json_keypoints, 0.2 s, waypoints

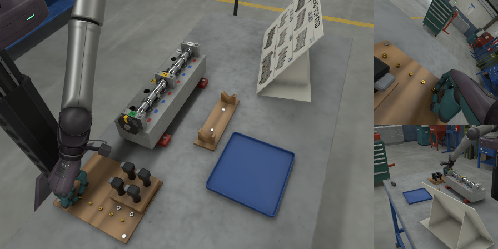R 450 -209 864, 0 0 -100, 1 -100 0, 0, tips 18 35 106, 19 57 107, 6 44 69, -10 40 61, -21 40 55. Base. Camera 909 -358 1568, -33 56 -76, 89 45 -5
{"arm": {"points": [450.1, -208.8, 983.5, 449.8, -198.7, 863.5, 449.9, -218.7, 863.5], "thumb": [17.6, 35.5, 105.7], "index": [18.8, 57.0, 107.3], "middle": [6.4, 43.7, 68.8], "ring": [-9.9, 40.1, 61.0], "little": [-20.8, 39.8, 55.1]}, "base": [0.0, 0.0, 0.000]}

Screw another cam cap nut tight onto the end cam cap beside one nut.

{"arm": {"points": [450.7, -208.1, 982.7, 450.3, -197.8, 862.7, 450.5, -218.2, 862.7], "thumb": [18.0, 37.4, 104.8], "index": [19.3, 53.8, 106.0], "middle": [6.4, 43.7, 65.8], "ring": [-9.9, 40.6, 58.7], "little": [-20.8, 39.4, 53.8]}, "base": [0.0, -0.1, 0.000]}
